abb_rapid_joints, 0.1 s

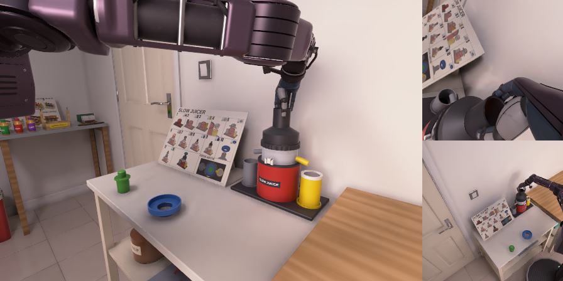R joints 69 72 -61 63 94 -60 -23, 529 -504 282, 0 0 -100, 99 15 0, 44, tips 12 12 105, 18 68 105, 4 69 105, -10 62 102, -23 63 92. Torso joints 714. Base. Camera -184 -457 367, 94 24 -24, 24 -97 -2
MoveAbsJ [68.6,72.2,-61.1,62.6,94.0,-59.8,-23.5], vmax, fine, tool0;
g_MoveTo 44.0;
Set_thumb [11.6,11.6,104.5];
Set_index [18.0,67.8,105.3];
Set_middle [3.5,68.7,105.5];
Set_ring [-10.3,61.7,102.1];
Set_little [-22.9,63.0,91.5];
Set_torso [714.3];
Set_base [0.0,0.0,0.0];

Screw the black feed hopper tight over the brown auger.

MoveAbsJ [68.0,74.4,-63.4,70.3,82.9,-56.0,-0.6], vmax, fine, tool0;
g_MoveTo 29.1;
Set_thumb [13.3,48.6,92.6];
Set_index [16.7,45.3,100.3];
Set_middle [3.9,55.8,101.5];
Set_ring [-9.4,56.7,101.1];
Set_little [-22.9,62.9,91.5];
Set_base [0.0,0.1,0.0];
